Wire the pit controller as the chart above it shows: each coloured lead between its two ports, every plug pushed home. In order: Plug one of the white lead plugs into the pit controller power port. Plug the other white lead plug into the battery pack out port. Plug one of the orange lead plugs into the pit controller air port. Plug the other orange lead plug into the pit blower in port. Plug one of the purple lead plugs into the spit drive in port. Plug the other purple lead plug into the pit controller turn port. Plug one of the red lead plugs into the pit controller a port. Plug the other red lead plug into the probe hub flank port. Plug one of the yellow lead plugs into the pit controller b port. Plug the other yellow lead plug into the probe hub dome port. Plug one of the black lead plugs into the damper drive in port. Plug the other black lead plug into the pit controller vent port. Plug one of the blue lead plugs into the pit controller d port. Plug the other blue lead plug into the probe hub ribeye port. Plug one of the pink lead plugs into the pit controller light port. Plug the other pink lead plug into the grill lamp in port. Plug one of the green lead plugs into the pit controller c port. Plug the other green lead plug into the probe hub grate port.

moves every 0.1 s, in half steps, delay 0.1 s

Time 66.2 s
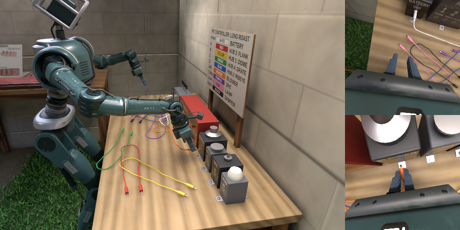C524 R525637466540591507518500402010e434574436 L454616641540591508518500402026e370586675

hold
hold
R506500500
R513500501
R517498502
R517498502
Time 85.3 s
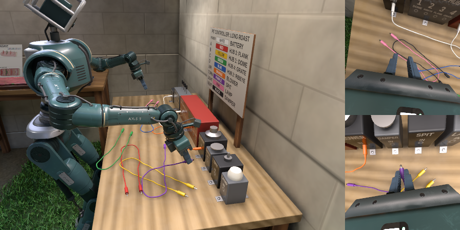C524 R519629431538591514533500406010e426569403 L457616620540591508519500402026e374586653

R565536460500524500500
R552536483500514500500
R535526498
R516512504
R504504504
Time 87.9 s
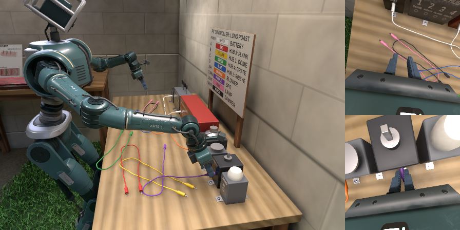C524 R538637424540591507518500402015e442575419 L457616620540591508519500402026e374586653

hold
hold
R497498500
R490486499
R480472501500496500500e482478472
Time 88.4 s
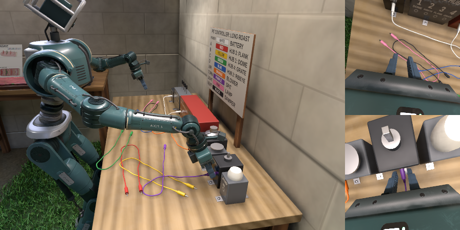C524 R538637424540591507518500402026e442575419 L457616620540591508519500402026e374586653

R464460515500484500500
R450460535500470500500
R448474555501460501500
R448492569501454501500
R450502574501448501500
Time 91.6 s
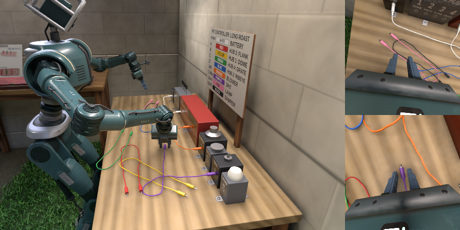C524 R494645484501591541600500498026e437580415 L457616620540591508519500402026e374586653

hold
hold
R500500500500500500474
hold
hold
hold
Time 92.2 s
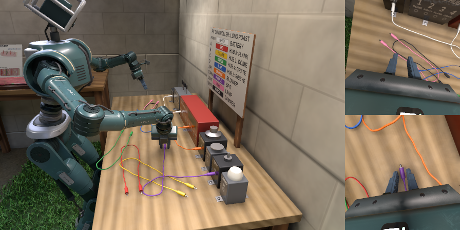C524 R494646484501591541600500498017e437580415 L457616620540591508519500402026e374586653

hold
hold
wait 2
R500482500
R500462500500504500500e500478492
R500440503500520500500
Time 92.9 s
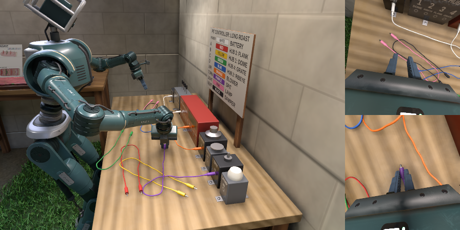C524 R494645484501591541600500498011e437580415 L457616620540591508519500402026e374586653

R500432508500540500500
R508444518500558500500
R516464529501568501500
R525484540501572501500
R531494546500572500500
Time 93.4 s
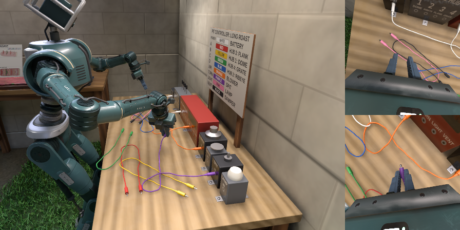C524 R495631488517591537592500460011e436574413 L457616620540591508519500402026e374586653

R533498550500570500500
R534498551500570500500e544508555
R537502551500570500500
R541506550500568500500
R544520544500556500500
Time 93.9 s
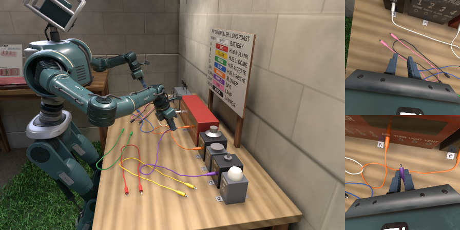C524 R506630502537591517543500410011e449578430 L457616620540591508519500402026e374586653

R548532534500542500500
R542536520500522500500
R531526510500508500500
R517514502
R506504500
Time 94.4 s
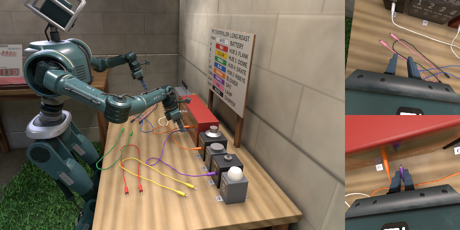C524 R516637509540591507518499402011e454581442 L457616620540591508519500402026e374586653

hold
hold
hold
R508498500
R517496500500502500500
R520498502
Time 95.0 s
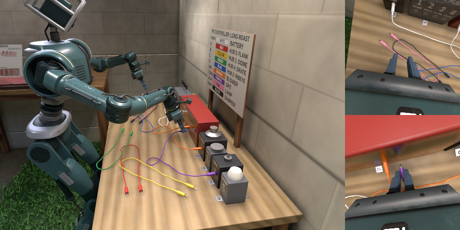C524 R517637509540591507518499402011e454581443 L457616620540591508519500402026e374586653

R517500502
R517500502
R519498504501500499500
R521498504
R524500504
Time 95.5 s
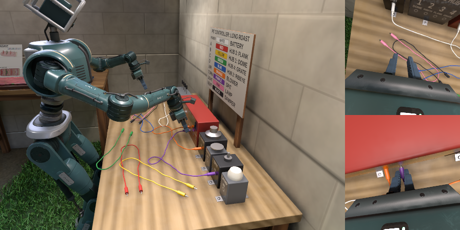C524 R521637509539592506517500402011e455581446 L457616620540591508519500402026e374586653

R523500505
R514500502
R506498500
R499498499
R496498499e498494490
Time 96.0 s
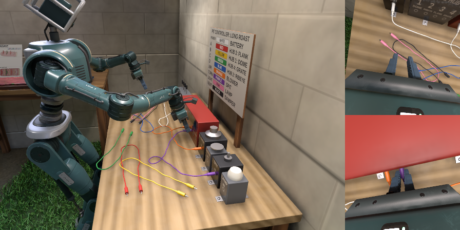C524 R522637509539592507517500402011e455581447 L457616620540591508519500402026e374586653

hold
hold
hold
R500498500 L497500483
R503498500500500500515 L495500462500502500500
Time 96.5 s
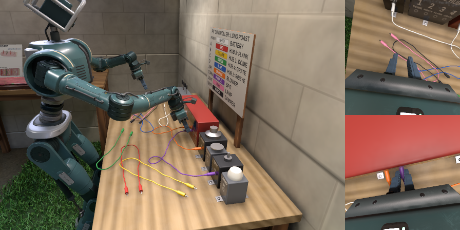C524 R522637509540591507517500402011e455580446 L457616620540591508519500402026e374586653

R504498501 L494502431500510500500
R500498500 L490504405500520500500
R489486498 L487506394500530500500
R474468489 L487504391500536500500
R455452466 L487504391500540500500
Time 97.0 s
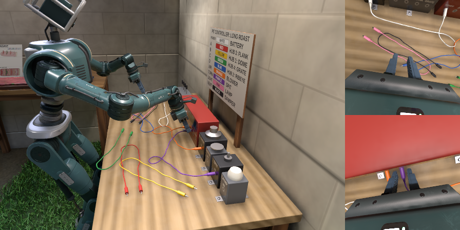C524 R522635509540591507517500402026e455580445 L455617601540592503505500400026e383593648

R442446439 L487504394500542500500
R434452416 L487504397499546499500
R429462403 L490504400499548499500
R426470397499498501500e432470394 L491506401500548500500
R426470397e422464399 L491504401500546500500
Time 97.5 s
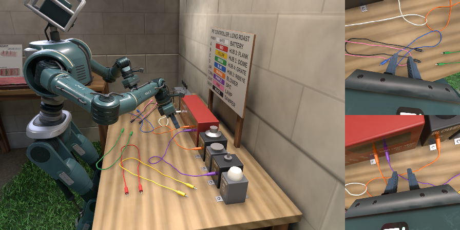C524 R504622490541591507518500402026e442573418 L451619570538591485461500408026e399602635

R429472403 L490504400500548500500
R437474413 L491504401500548500500
R453484436 L491504401499546499500
R472490460 L490504400499546499500
R488496481 L491506398500544500500
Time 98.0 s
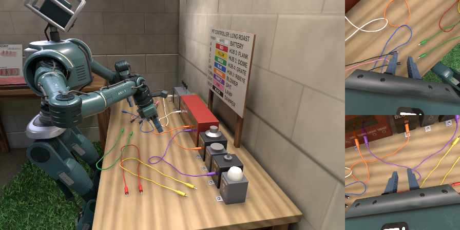C524 R489616469541591507518500402026e425567403 L449620546529591471429500430026e410605623

L493504397500542500500
L493504394500540500500
R500500500 L491504393500536500500
L488506396500528500500
L490504405499522499500
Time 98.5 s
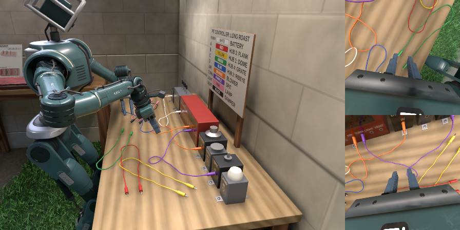C524 R487615467540591507518500402026e423566401 L447621518516592463408500461026e423605602

L492502429
L494500456
L498500479499500501500
hold
hold
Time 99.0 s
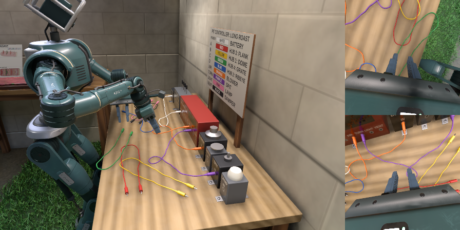C524 R487615467540591507518500402026e423566401 L445622501512591461404500471026e427604588

hold
B500499500
B500497500
B500493500
B500489500
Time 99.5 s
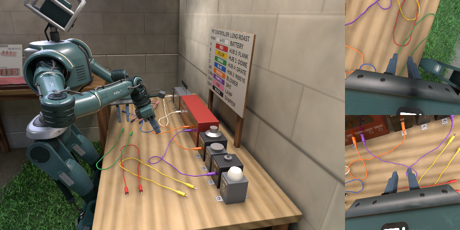C524 R487615466540591507518500402026e423566401 L445622500512591461404500471026e427604588

B500485500
B500482501
B500478501
B500475501
B500472500
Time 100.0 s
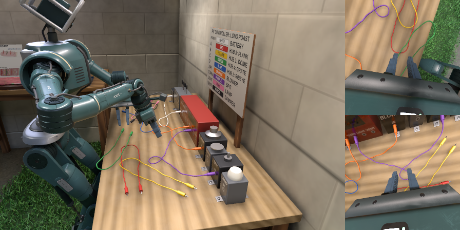C524 R489615456540591507518500402026e425566390 L447622490512591461404500471026e429604577

B499470501
B499468501
B500466501
B500464501
B500463501
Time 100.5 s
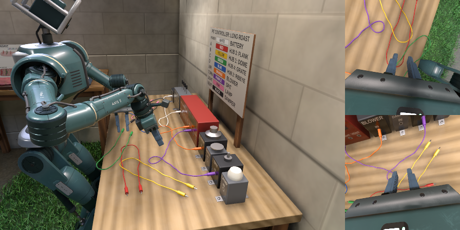C524 R492615441540591507519500402026e427566376 L450622475512591461404500470026e431604564

B500462501
B500461501
B499461501
B499461501
B500461501
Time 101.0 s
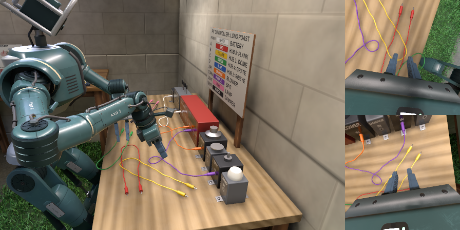C524 R496615421540591508519500402026e431566356 L453622454512591461405500470026e434604544

B500462501
B500464501
B500466500
B500467500
B500469501
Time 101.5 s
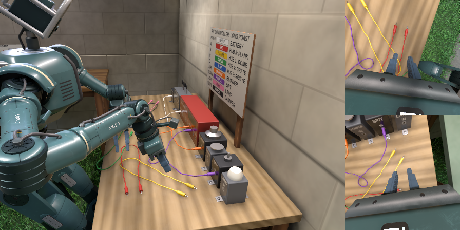C524 R499615402540591508519500402026e435566337 L457622435512591461405500470026e437604524

B500472501
B499475501
B499478501
B500481500
B500485500
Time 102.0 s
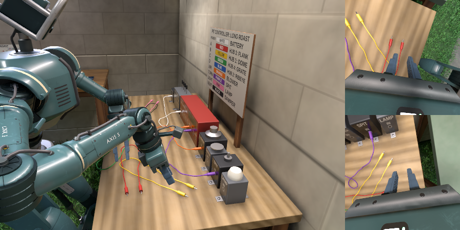C524 R502615388540591508520500402026e438566323 L459622422512591461405500469026e440604510

B500488500
B500492500
B500496500
hold
hold
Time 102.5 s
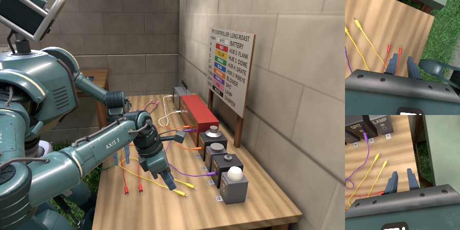C524 R503616384540591508520500402026e439566317 L460622417512591461405500469026e441604504

hold
hold
L501514499
L501528496
L504548493500502500500
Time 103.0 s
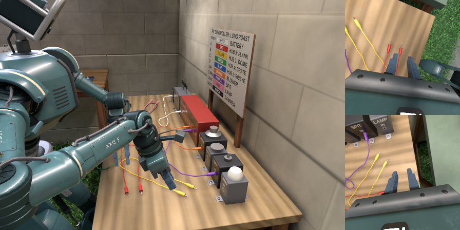C524 R503615384540591508520500402026e439566317 L460625417512591461405500469026e440605505

L507560490500504500500
L504552493
L501534496
L501516499
L501506499
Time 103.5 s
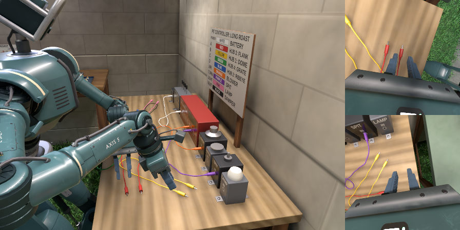C524 R503615384540591508520500402026e439566317 L461636416511591461404500471026e437608505

hold
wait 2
L503508494
L507520490500498500500
L507530487
L508534488500498497500
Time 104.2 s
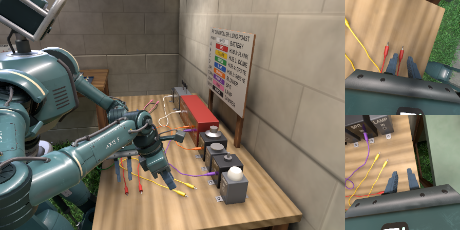C524 R503615384540591508520500402026e439566317 L462639414512591461404500470026e436609504

L505534494
L503530497500498500500
L500522500
L500512500
hold
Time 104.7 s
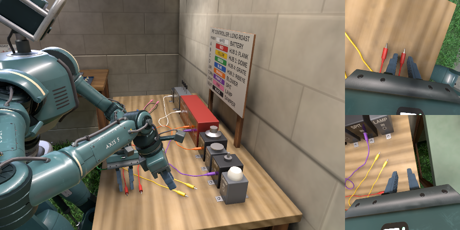C524 R503615384540591508520500402026e439566317 L463646413513591461405500469026e434611503

L500502500
L500500500500500500474
hold
hold
hold
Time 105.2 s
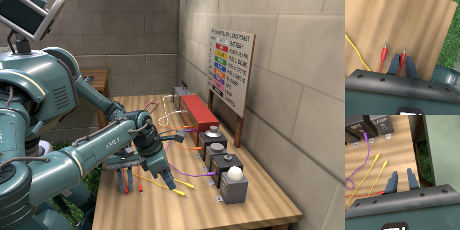C524 R503615384540591508520500402026e439566317 L463647413513591461405500469015e434611503

hold
hold
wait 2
L500484500
L499462501
L500432506500494500500
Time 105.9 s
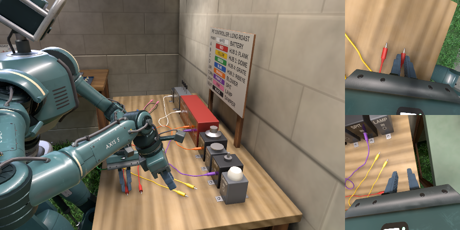C524 R503615384540591508520500402026e439566317 L463646413513591462405500469011e435611503

L503416520500488500500
L512438555500482500500
L520472593500478500500
L524492611500474503500
L526498612500474503500
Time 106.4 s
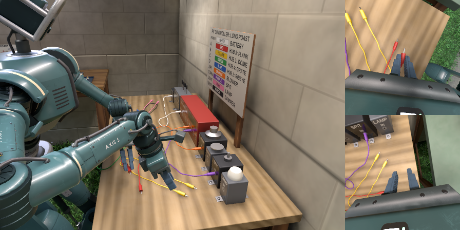C524 R503615384540591508520500402026e439566317 L466630427519591463410501455011e435608515

L526502610500472500500
L523502610500470500500
L523502610501470501500
L526502610501468501500
L526502610500468500500
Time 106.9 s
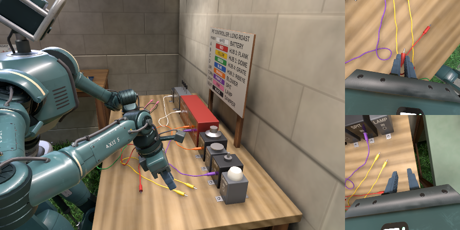C524 R503615384540591508520500402026e439566317 L472630454526591469424500435011e426607533

L524500608500466500500
L524500608500466500500
L524502608501466501500
L526502607501466501500
L526502607500466500500
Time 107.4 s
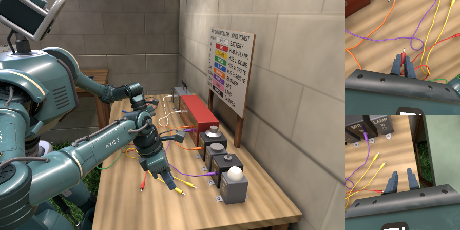C524 R503615384540591508520500402026e439566317 L479630483534591478447500415011e414603548

L526500607500466500500
L526500610500466500500
L526500610500466500500
L526500610501468499500
L526500610503468500500
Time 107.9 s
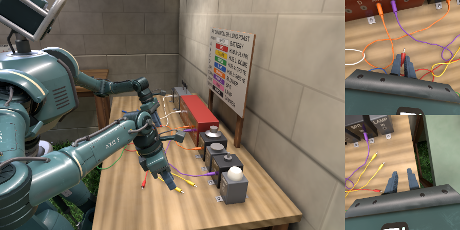C524 R503615384540591508520500402026e439566317 L486630512539591490476499403011e404598558

L527502611501470501500e486478517
L529500610500472500500e491478516
L527500611500474500500
L527500614500476500500
L531504609501478499500
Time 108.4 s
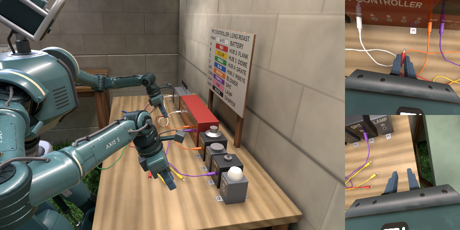C524 R503615384540591508520500402026e439566317 L494630545540592502506500400011e401592562

L539522589503482500500
L549536565503486500500
L543536536500492500500
L532524513
L516512501
